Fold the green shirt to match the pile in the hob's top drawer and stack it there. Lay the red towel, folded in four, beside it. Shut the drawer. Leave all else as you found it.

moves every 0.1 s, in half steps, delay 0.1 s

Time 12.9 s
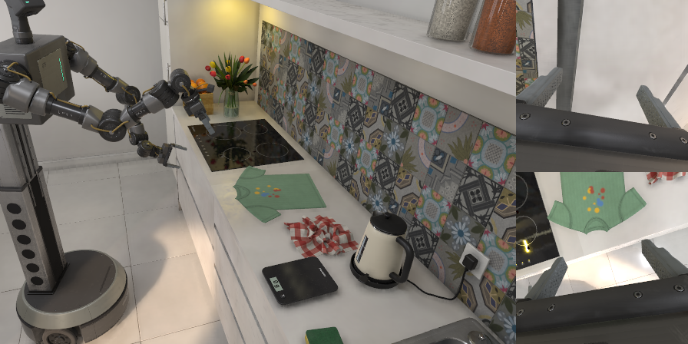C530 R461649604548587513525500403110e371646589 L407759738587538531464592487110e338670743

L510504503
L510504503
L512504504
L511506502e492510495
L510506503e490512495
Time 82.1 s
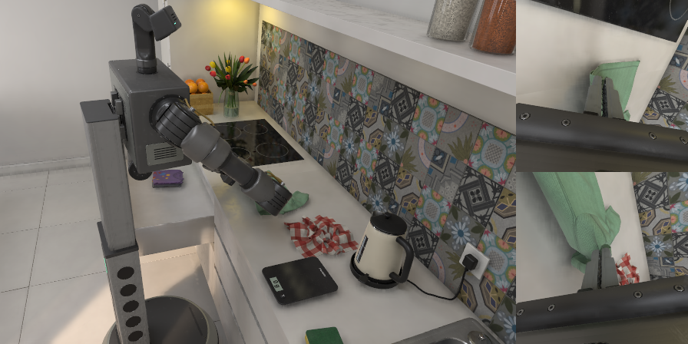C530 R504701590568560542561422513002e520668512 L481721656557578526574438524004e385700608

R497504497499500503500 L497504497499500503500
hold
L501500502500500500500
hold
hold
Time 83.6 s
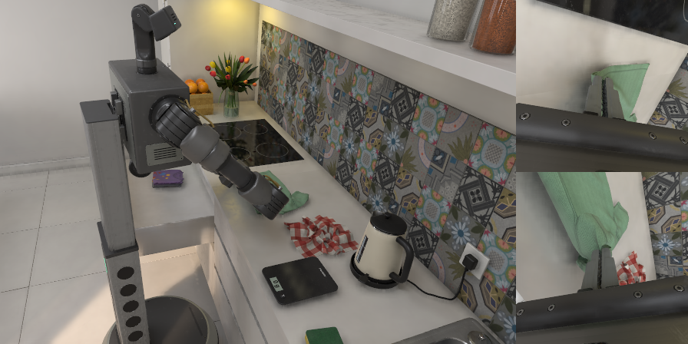C530 R503704589565565539565426516002e518671511 L480724655551583523578444527004e385701616

R504536500490498519500 L489526500486500533500e530484638
R504532500490498519500 L491522499486500531500e537486589
R513528501491500516500 L495514498488500526500
R524524506492500514500 L502510499491500521500
R535520513492500514500 L506508500491500516500
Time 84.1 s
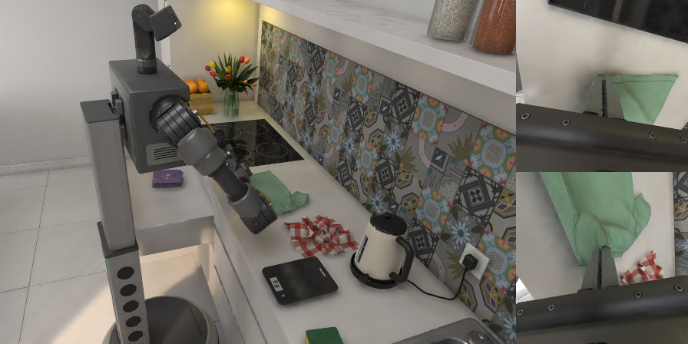C530 R505712590554577534575437522002e509680502 L478729655531594515589466531004e391698642

R538520516492500514500 L508508504493500515500
R540520515490500514500 L508508504493500515500
R540520515490500514500 L508506505495500515500
R535522515487500517500 L507506502494500513500
R535522513486500520500 L507504502495500510500
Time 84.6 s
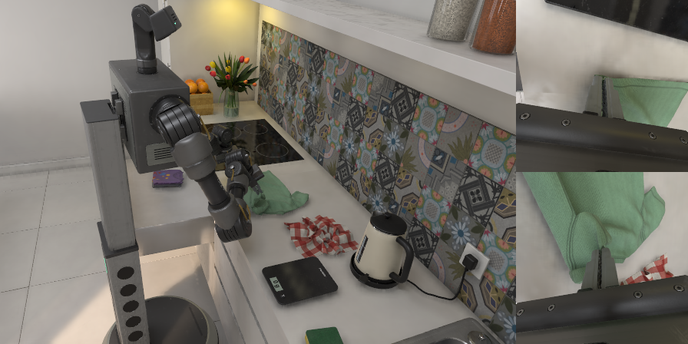C530 R514717593544586527582450527002e490692503 L480731656519598509592479533004e399697645

R529526510486500525500 L505506502495500508500
R529526510486502525500 L505506502495500508500
R528528511484502525500 L505506502495500508500
R528526511483500523500 L507506502497502510500
R525530510486498520500 L507506502496500508500
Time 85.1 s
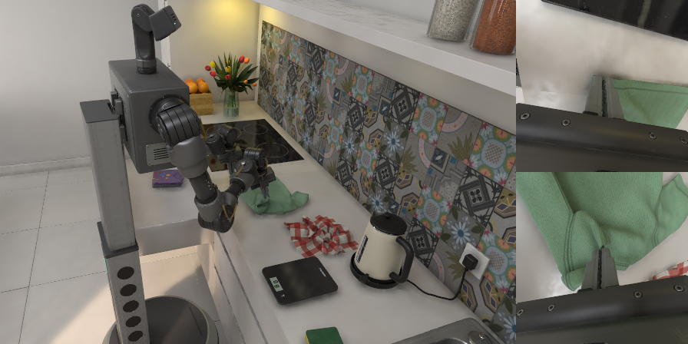C530 R522724596525595516591471531002e474696520 L481733656511599505593488534004e405696645

R522530509489500517500 L507506502498500507500
R520530508491500516500 L505506502498500505500
R515526507492500514500 L504506500498500505500
R512522504493500511500 L504504500498500505500
R510518503494500507500 L504504500
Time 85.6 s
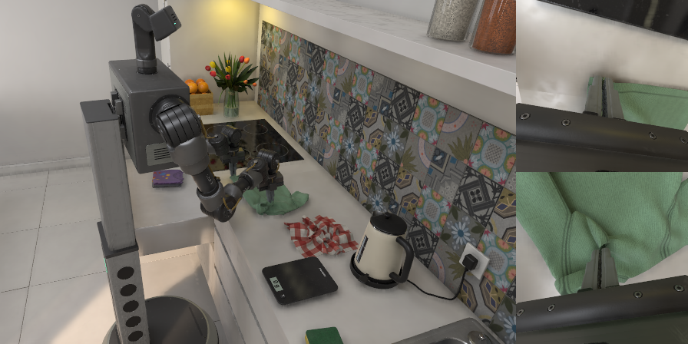C530 R527731598511599508593487534002e475693532 L483734657506600503594494534004e409695644

hold
hold
hold
hold
R502500499501500502518
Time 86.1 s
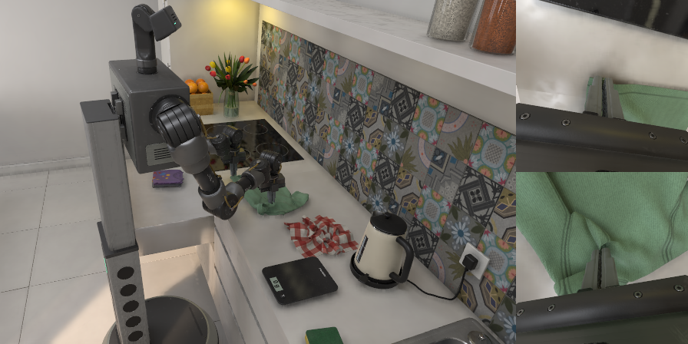C530 R527733598509599506593489534002e476692534 L483734657505600503594495533004e410695644

R504500500501500502534
R507498502
R509496501
hold
R503498501
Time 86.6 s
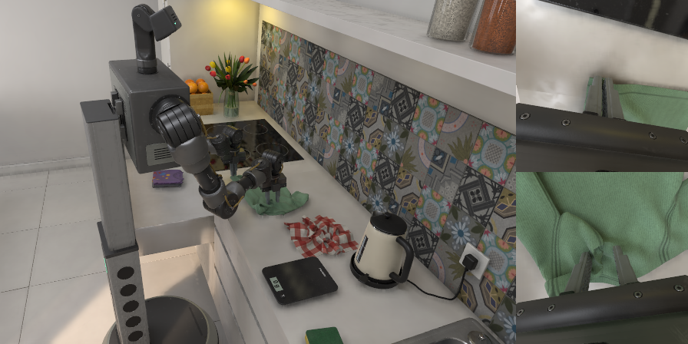C530 R529733598509599506594490534036e477691535 L483735657505600503594495533004e410695644

R501500502500500500504
R503496501
R506494500
R508486499502500495500
R506484500505500490500e509504479
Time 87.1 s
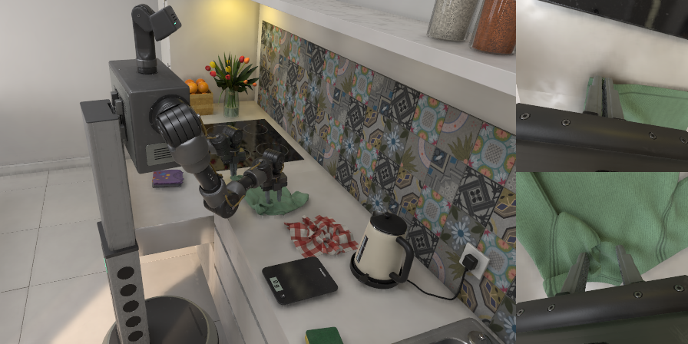C530 R530732599509599506594490534040e477691535 L483735657505600503594495533004e410695644

R505476496508502482500e508510463
R503468490511502479500
R501462485513500476500
R499460481513500476500
R501458478510500475500
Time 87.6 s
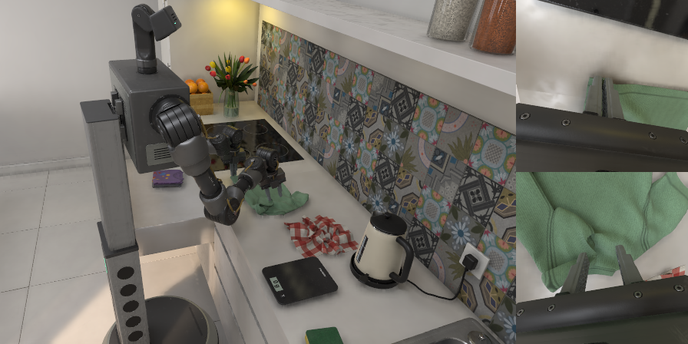C530 R531725597524596514591472532040e478693527 L483735657505600503594495533004e410695644

R501456474510502475500
R498454465507502474500
R492452456506502475500
R489452447504500475500
R487452443504500475500
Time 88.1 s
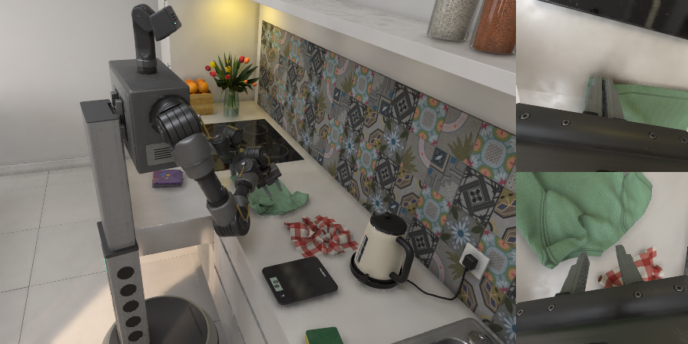C530 R530713589545587519583451528040e488692508 L483735657505600502594495533004e410695644

R487456441504500477500
R486460445503502480500
R489468457503502486500
R493476469503502490500e537468467
R495486481500500496500
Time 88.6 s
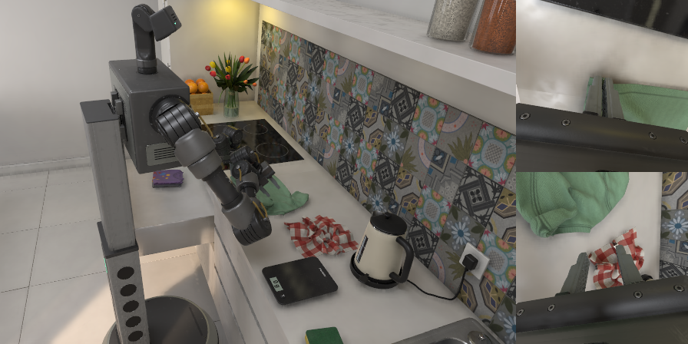C530 R526704576559578522573437525040e504682491 L483735657505600503594495533004e410695644

hold
hold
hold
R501512504500502504500
R503526508499504509500
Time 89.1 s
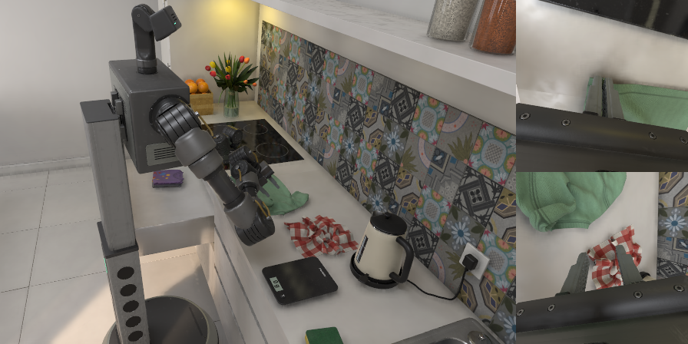C530 R526703574560577522573436525040e506680488 L483735657505600503594495533004e410695644

R502540512499506515500
R501548515501508521500
R502550516502510523500
R503550514500510523500
R503546514499510522500
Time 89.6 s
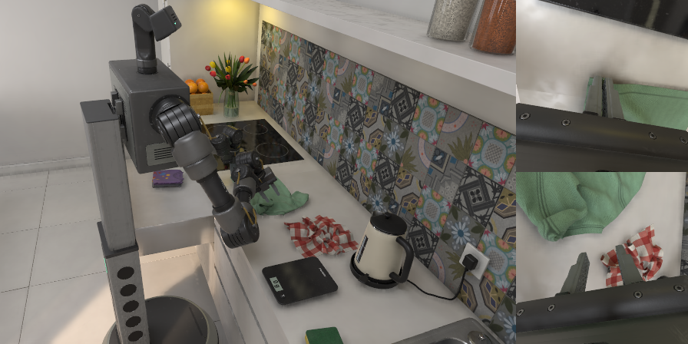C530 R527713577549585519583448520040e495688492 L483734657505600503594495533004e410695644

R503544514499510522500
R503540514499510522500
R502538512499510522500
R500534511496508523500
R502530510493508522500
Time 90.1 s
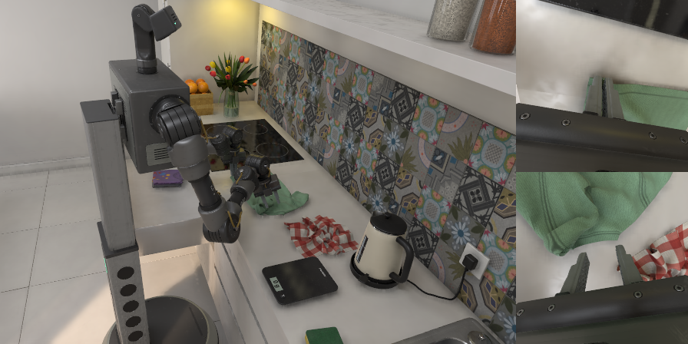C530 R527723580533593515593465514040e480696504 L483735657505600503594495533004e410695644

R500528511493506522500
R502526510493508522500
R501522508493506522500
R501518508494506517500
R498512505495504515500
